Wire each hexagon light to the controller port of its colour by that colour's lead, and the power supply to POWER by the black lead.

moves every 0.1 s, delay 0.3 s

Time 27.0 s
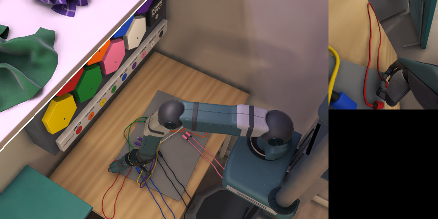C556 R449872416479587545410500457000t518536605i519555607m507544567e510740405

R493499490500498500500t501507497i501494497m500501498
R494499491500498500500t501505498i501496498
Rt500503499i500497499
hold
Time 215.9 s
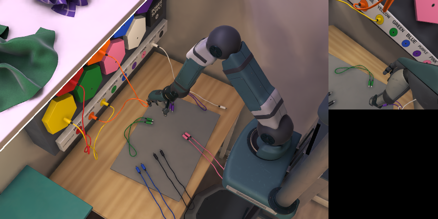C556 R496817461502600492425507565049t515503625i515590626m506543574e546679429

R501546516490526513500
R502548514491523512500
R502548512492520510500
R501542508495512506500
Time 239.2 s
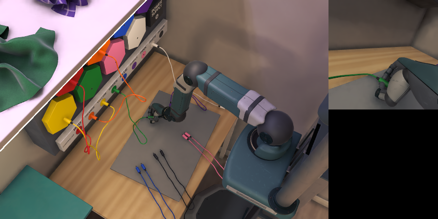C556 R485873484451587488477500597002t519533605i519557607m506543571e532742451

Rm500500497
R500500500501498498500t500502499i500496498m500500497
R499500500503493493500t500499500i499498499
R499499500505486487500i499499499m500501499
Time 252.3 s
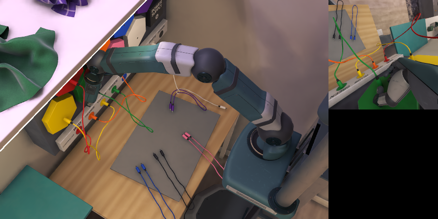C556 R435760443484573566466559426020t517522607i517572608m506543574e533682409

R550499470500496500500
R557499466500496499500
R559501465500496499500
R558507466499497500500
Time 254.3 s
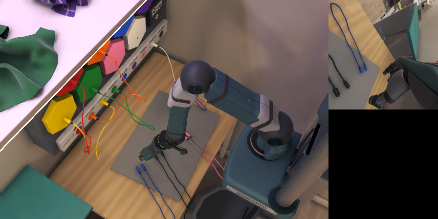C556 R488833416487583554420523445048t516504624i515590625m506543574e526690404

R500533499
R500517499
R500506499
hold
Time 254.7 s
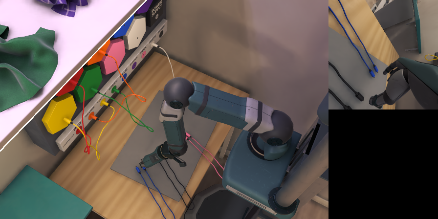C556 R488855417487586550413514453048t515504624i515590625m506543574e514714408

hold
hold
hold
hold
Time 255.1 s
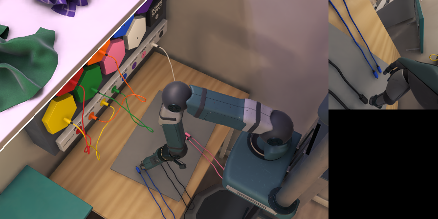C556 R488858417487586550413514453048t515504624i515590625m506543574e513719408

R499507498
R498514497500499500500
R499515497
R500513499
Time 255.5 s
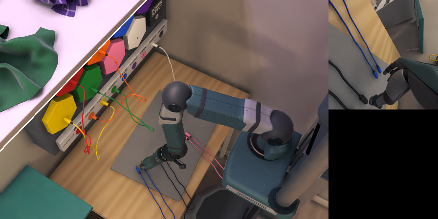C556 R488858417486586550413514453048t515504624i515590625m506543574e513719408

R501511500
R500509500
R499506499
R497502498
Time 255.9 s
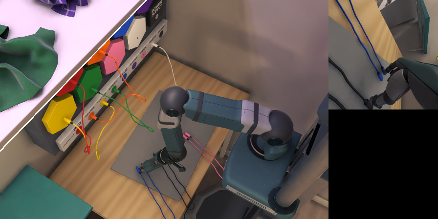C556 R488864416486586550413514452048t515504624i515590625m506543574e511725407

R493499496500499500500
R489499494500498500500
R487500493500497500500
R487500493
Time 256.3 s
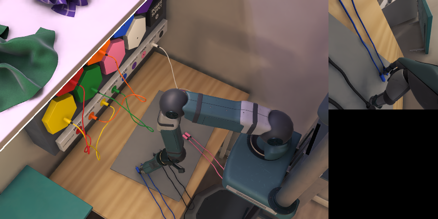C556 R487866415486586550413514452048t515504624i515590625m506543574e511727407

R486500493500498500500
R488500493500498500500t500501499i500497496
R493500496499500501500t501507493i501488482
R499500500499502502500t501512484i501489483
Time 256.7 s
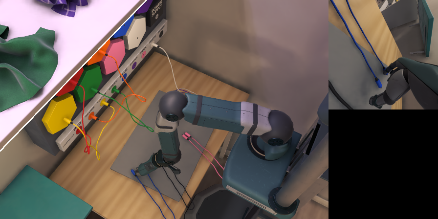C556 R482866413484586549415514449048t515504624i515590625m506543574e511727405

R501501503499503503500t500510484i501491487
R502502504499503503500t500509488i501491496
R502502503498503503500t501510495i502489499
R502502503498503503500t501510498i501493500
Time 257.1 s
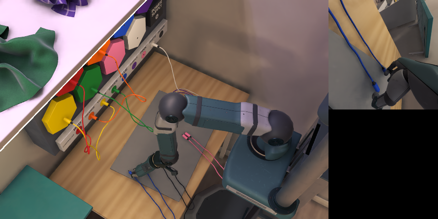C556 R479866411483586548414511449031t516514614i516578609m506543574e510727403

R502503504498503503500t501509499i501495500
R502503504499503503500t499498500i500499500
R501503504499503503500t500502498i501493497m500500497
R501503503498503503500t500500501i500499500m500501500
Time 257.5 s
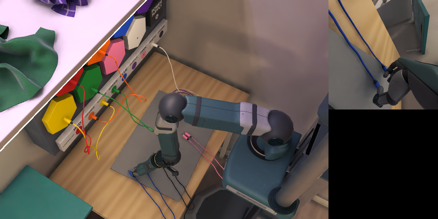C556 R479867413482586547412506453016t517525606i517568607m506543574e510730405

R501504503498503503500t501502500m500500501
R501504502499502502500i500500501m500500501
R501504501t501508497i501492497m500500498
R500504501t500502500i500500501m499500500
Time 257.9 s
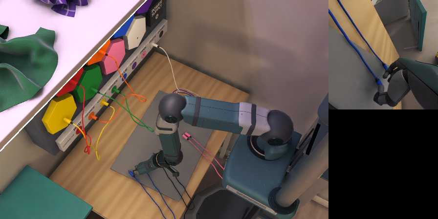C556 R480869414480587546409501458012t517527606i518564606m506544573e510732406

R500504501m500500501
R500504500
R500504500
R500504500
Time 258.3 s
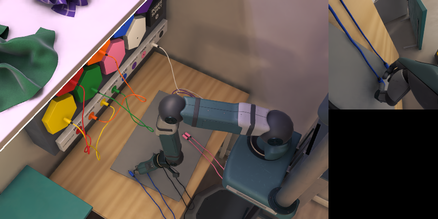C556 R480870415479587546409500459006t518531605i518560606m506544573e510735407

hold
hold
Rt500505500i500495500
hold
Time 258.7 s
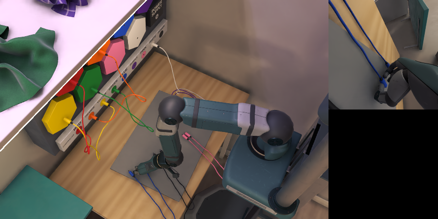C556 R480872415479587546409500459010t517529606i518564608m506543574e510736407

hold
Ri500495500
Rt500502500
Rt500499500i500500501
Rt500499499i500499499m500500499
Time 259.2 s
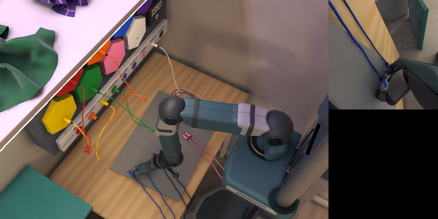C556 R480872415479587546409500459004t517533606i518561607m506543574e510736407

Rm500500497
Rt500501499i500497499
R501501500m500500497
Rm500500497
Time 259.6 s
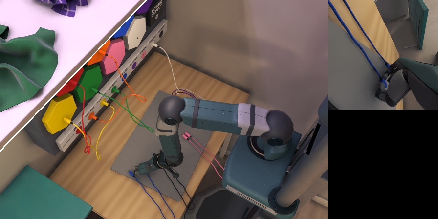C556 R480872415479587545409500459003t517533606i518559608m506543574e510736407

Rm500500497
hold
R501500500t501503499i501496499
R501495500t501509496i502491496
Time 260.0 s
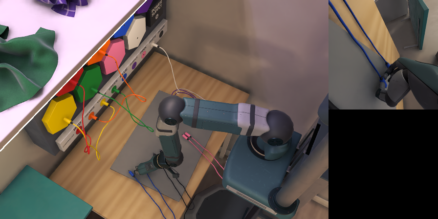C556 R480872415479587545409500459002t517533606i518558607m506544570e510736407

R502488500t502515492i503485491m500500498
R504475498t501514493i502487492m500500497
R506463497500499500500t501510496i501490495
R510455501502498499500t500508497i500492496m500500497
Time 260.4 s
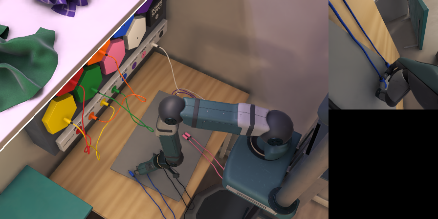C556 R480871414480587545409500459001t518534606i519558607m506544568e510736407

R513453507505496496500t501509496i500490494
R516456517509494493500t502512494i503488492m500501498
R518460527512492490500t502514493i503486491
R519462532513491488500t502515492i503485490m500501499
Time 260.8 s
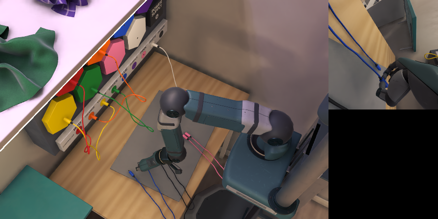C556 R482859414479586546409500458000t517535605i520557608m506544566e512721406

R520462534512491488500t502517490i504483488
R520462534511491488500t502518490i504482488
R520462534511490487500
R520462535510490487500
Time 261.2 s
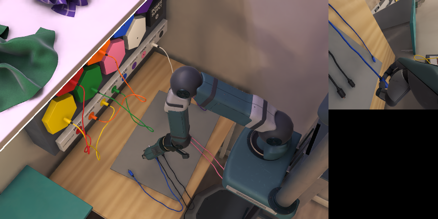C556 R490839424484580557416520449000t518535606i519557608m506545563e520700411

R521462535509490487500
R521462535508490487500
R520462536507490487500
R516463538505490487500
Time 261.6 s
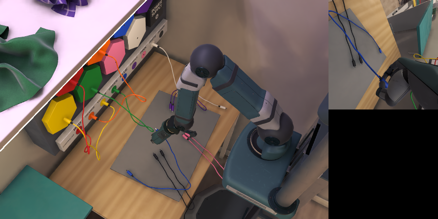C556 R499822437489573568430542443000t518536606i518557608m506545563e535682416

R509465540504490488500
R492473542503491490500
R476481543502493493500
R463491540501495496500
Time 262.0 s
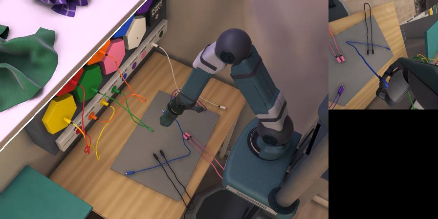C556 R506808449490568573446558439000t518536606i518557608m506545563e551669417

R457498535
R454503531500499499500
R453504529500499500500
R453504528
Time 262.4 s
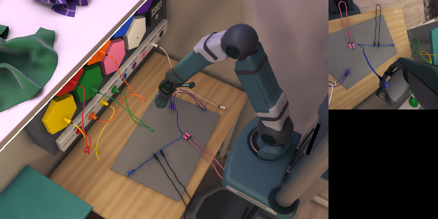C556 R498797468490566574463566435000t518536606i518557608m506545563e553670420

R455503527
R462502522t502517490i504482486
R472502516501499501500
R485501508
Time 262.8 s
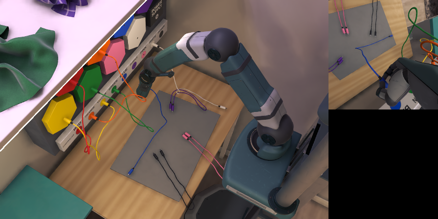C556 R478798481490567574464567435000t518536606i518557608m506545563e542681427

R495500502t502515492i504483488
Rt501511495i503487491m500501499
Rt501507497i502490494m500501498
Rt500506497i502491494m500500499
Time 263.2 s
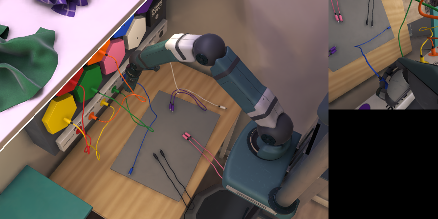C556 R466799488489566574464567435000t518536606i519557608m506545563e536689431

hold
Rt500507497
hold
hold
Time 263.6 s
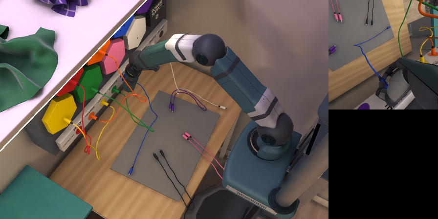C556 R465799488488566574464567435001t518535606i519557608m506546562e536689431

hold
hold
hold
hold
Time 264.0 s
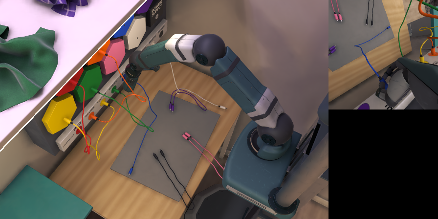C556 R465799488488566574464567435001t518534606i519557608m506545562e536689431

R498500502500500499500
R496500503500499499500
R496500503
R497499502
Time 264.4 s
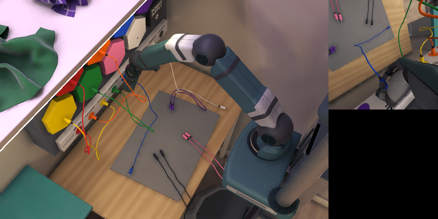C556 R465799488488566574464567435001t518534606i519557608m506545562e536689431

R498499502
R498499503
R497501502t500508497i502490494m500500501
R497501500t501510495i503489492
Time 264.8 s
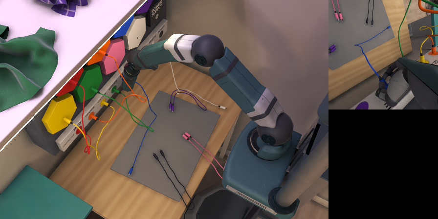C556 R464799489488566574465567434001t518534606i519557608m506545562e535691431

R497500500t501513494i503487491
R497498501t500514493i503486490
R497497501t501516492i504484489
R496496500t501518491i504482487
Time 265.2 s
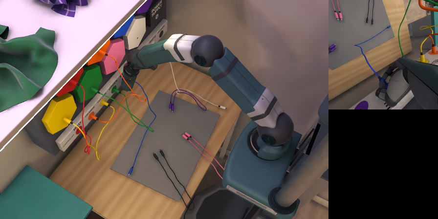C556 R463800489488566574465567434001t518534606i519556607m506545562e535691432

R495495499
R495495499t500517491
hold
R496496501500500500500
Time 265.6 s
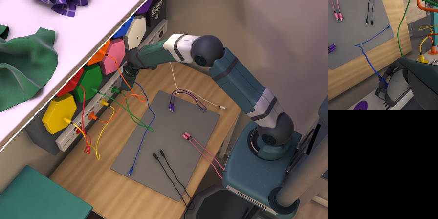C556 R463799489488566574465567434001t519535606i519557607m506545563e535691431

hold
R496497501
hold
hold
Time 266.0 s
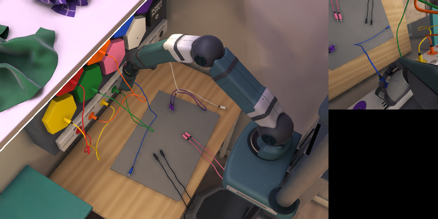C556 R463799488489567574466567434001t520536606i519557608m506545563e535691431

hold
hold
hold
hold
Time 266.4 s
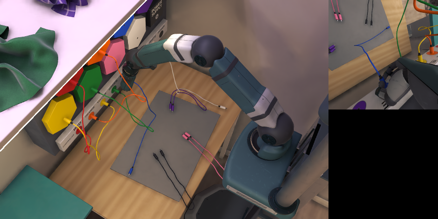C556 R463798488489567573466567434001t520535606i519557608m506545563e535691431

hold
hold
hold
hold
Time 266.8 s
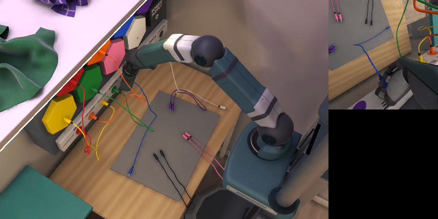C556 R463798488489567573466567434001t520535606i519557608m506545563e535691431

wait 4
R496498502
R496499502
hold
hold
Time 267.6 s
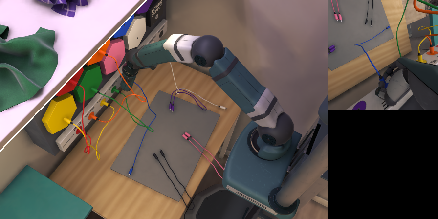C556 R463798488489567573466567434001t520535606i519557608m506545563e535691431

R496497502
Rt498516491i504481485
hold
hold
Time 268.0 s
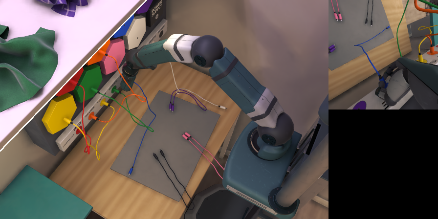C556 R463799488489567574466567434001t520535606i519557608m506545563e535691431

R496498501
hold
hold
hold
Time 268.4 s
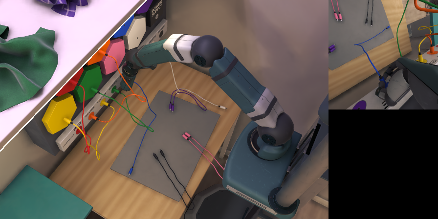C556 R462799489489567574466567434001t519535606i519557608m506545563e535691431

hold
hold
hold
hold
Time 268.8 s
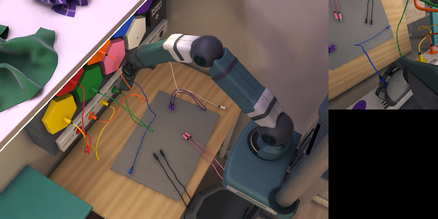C556 R462799489489567574466567434001t519535606i519557608m506545563e535691431

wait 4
R497499501
R496498501
hold
hold
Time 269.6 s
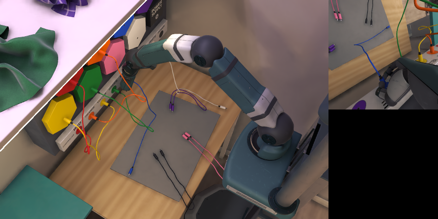C556 R462799489489567574466567434001t519535606i519557608m506545563e535691431

hold
R495497501500499499500
R494496501500498498500
R493496502500498499500
R491497503
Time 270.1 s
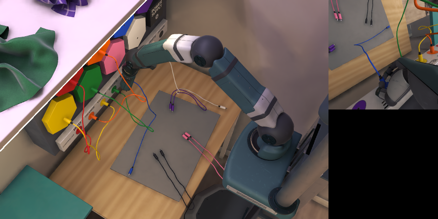C556 R462799489489567573466567434001t519535606i519557608m506545563e535692431

hold
R492497503t501518489i504483489
hold
hold
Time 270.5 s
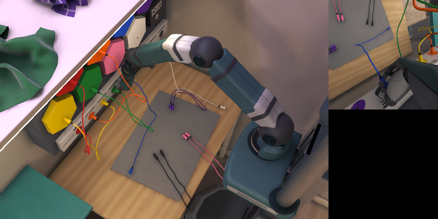C556 R462799489489568573468567433001t520535606i519557608m506545563e534693432

hold
R494497503500499500500
R494496503500498498500
R494496503500497498500
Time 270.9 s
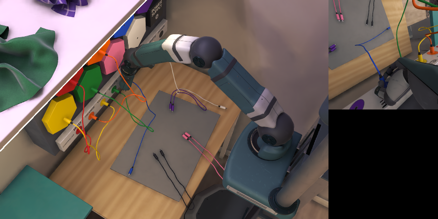C556 R461799489489568573469567433000t521536606i518557608m506545563e534693432

R493496503500497498500
R492496504
R491497505500499500500
hold
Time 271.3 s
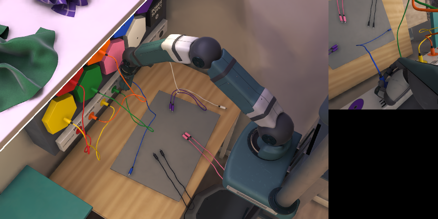C556 R461798489488568572473568431000t522536606i518557608m506545563e534693432

R494497503
hold
hold
hold
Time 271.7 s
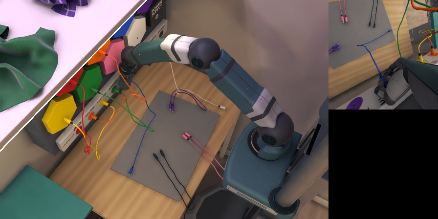C556 R460798489488569572475568431000t522536606i518557608m506545563e533695432

hold
hold
R497498502
R499499500t498513492i503486491
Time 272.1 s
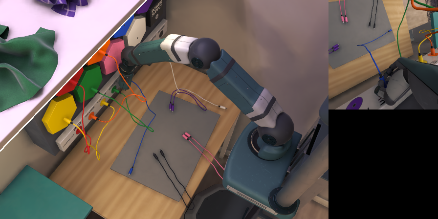C556 R460798489488569572475568431000t522536606i518557608m506545563e533695432

R500500500t499505498i501495498
R500499500500500500500t500499500i500501500
Rt500497501i499503500
Rt500495500i499505499
Rt498490501i499509499m500499505
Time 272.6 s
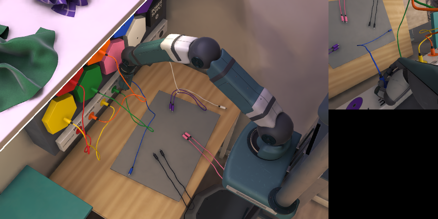C556 R460798489488568572474568431000t522536606i518557608m506545563e533694432

Rt496493501m500499506
Rt496497500i499504500m500500506
Rm500500506
Ri500499500m500500505
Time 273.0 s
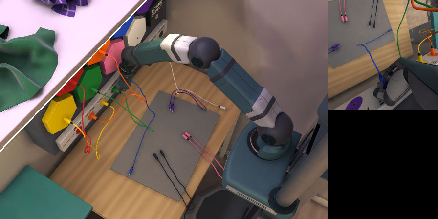C556 R460798489488568572474568431006t522532606i518561608m506545563e533694432

Rt499498500i500501500m500499504
R500498498
R501495495t499494500i499505500
R502490490m500500501
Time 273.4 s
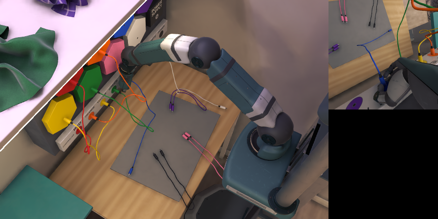C556 R460798489488568572474568431013t518527606i517567608m506544572e533694432

R504488486t499495500i499505500
R512491484500499500500t498490504i498510504
R523496483500498500500
R538499478t499493504
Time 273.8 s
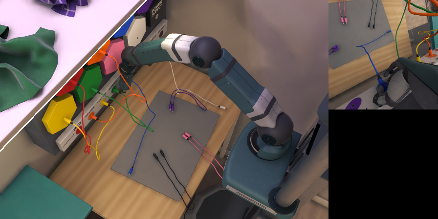C556 R461797488488569572474568431018t517523606i517570608m506543574e534692430

R550500471
R556500467
R557500466
R555503465499503500500
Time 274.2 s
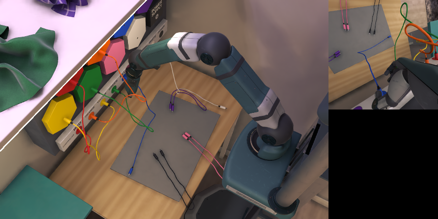C556 R470794479486568572476568431033t515513610i515580611m506543574e540682426

R550507464498506501500
R535515465496513504500
R516522469495519507500
R497526475493522508500
